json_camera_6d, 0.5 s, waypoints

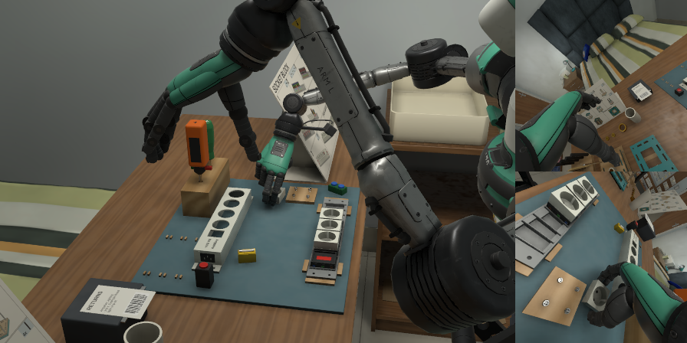R 44 50 1534, -14 78 61, -34 54 -77, 60, tips 15 10 125, 24 84 126, 6 84 126, -10 40 66, -21 39 59. L -63 -27 747, 3 89 46, 98 7 -19, 96, tips 15 12 123, 21 -106 124, 4 -106 125, -13 -107 122, -28 -104 102. Base. Camera 775, -3 -89 -45
{"right": {"position": [0.044, 0.050, 1.534], "rotation": [0.930, 0.314, -0.192, -0.342, 0.540, -0.769], "gripper": 0.060, "thumb": [0.015, 0.010, 0.125], "index": [0.024, 0.084, 0.126], "middle": [0.006, 0.084, 0.126], "ring": [-0.010, 0.040, 0.066], "little": [-0.021, 0.039, 0.059]}, "left": {"position": [-0.063, -0.027, 0.747], "rotation": [0.203, -0.455, 0.867, 0.979, 0.069, -0.193], "gripper": 0.096, "thumb": [0.015, 0.012, 0.123], "index": [0.021, -0.106, 0.124], "middle": [0.004, -0.106, 0.125], "ring": [-0.013, -0.107, 0.122], "little": [-0.028, -0.104, 0.102]}, "base": [0.000, 0.000, 0.000]}

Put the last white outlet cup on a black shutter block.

{"right": {"position": [0.044, 0.050, 1.535], "rotation": [0.929, 0.315, -0.193, -0.343, 0.540, -0.769], "gripper": 0.050, "thumb": [0.015, 0.015, 0.125], "index": [0.024, 0.080, 0.126], "middle": [0.006, 0.079, 0.126], "ring": [-0.010, 0.040, 0.066], "little": [-0.021, 0.039, 0.059]}, "left": {"position": [-0.063, -0.027, 0.747], "rotation": [0.203, -0.455, 0.867, 0.979, 0.069, -0.193], "gripper": 0.096, "thumb": [0.015, 0.012, 0.123], "index": [0.021, -0.106, 0.124], "middle": [0.004, -0.106, 0.125], "ring": [-0.013, -0.107, 0.122], "little": [-0.028, -0.104, 0.102]}, "base": [0.000, 0.000, 0.000]}
